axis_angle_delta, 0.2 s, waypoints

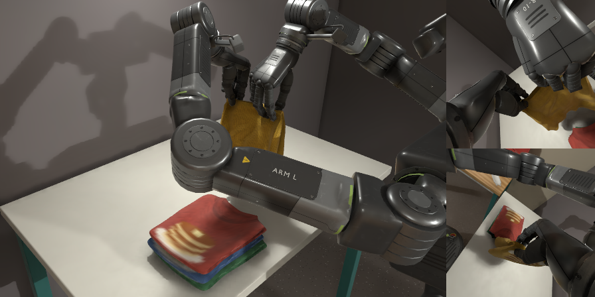R 410 125 284, 0 -9 -100, 5 100 -9, 4, tips 14 35 125, 21 55 125, 4 55 125, -13 51 122, -27 51 110. L 528 126 284, 0 -9 -100, -5 99 -9, 0, tips 16 -33 125, 25 -48 125, 3 -49 125, -13 -47 122, -27 -49 109. Base. Camera -93 754 629, 64 -60 -48, -68 -73 3

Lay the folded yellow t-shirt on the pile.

right position: 0.1 -0.1 -0.1; rotation: 0.04 0.88 -0.48 0.2; gripper: 0.0; thumb: 0.4 2.2 -0.9; index: -0.1 -1.1 -0.4; middle: 0.0 -0.6 -0.3; ring: 0.0 -0.2 -0.1; little: 0.0 0.0 0.0
left position: 0.1 -0.1 -0.1; rotation: 0.67 0.74 -0.11 0.1; thumb: 0.1 -2.2 -0.8; index: -0.5 1.1 -0.4; middle: 0.1 0.5 -0.3; ring: 0.0 0.0 0.0; little: 0.0 0.0 0.0
base: -2.0 -1.0 4.4
